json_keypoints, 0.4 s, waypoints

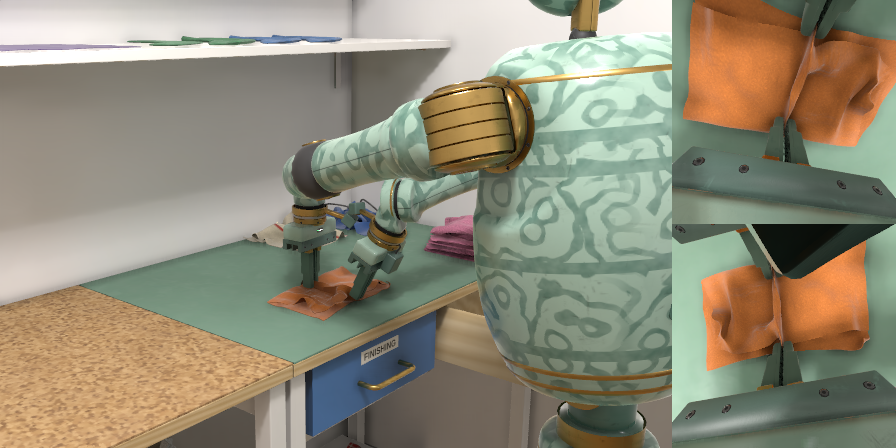R 495 53 821, 42 12 -90, 29 -96 1, 2. L 607 79 818, 0 0 -100, -25 97 0, 4. Base. Camera -603 995 1312, 75 -61 -24, -63 -78 0
{"right": {"points": [444.1, 38.4, 928.3, 491.6, 63.4, 820.5, 498.1, 42.4, 820.7]}, "left": {"points": [608.0, 79.7, 938.3, 604.4, 91.3, 818.3, 610.6, 67.7, 818.3]}, "base": [0.0, 0.0, 0.000]}

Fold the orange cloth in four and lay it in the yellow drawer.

{"right": {"points": [444.2, 37.6, 954.3, 491.9, 62.5, 846.6, 497.8, 43.3, 846.6]}, "left": {"points": [608.0, 79.4, 964.3, 604.1, 92.3, 844.3, 610.9, 66.7, 844.3]}, "base": [-0.1, 0.0, 0.000]}
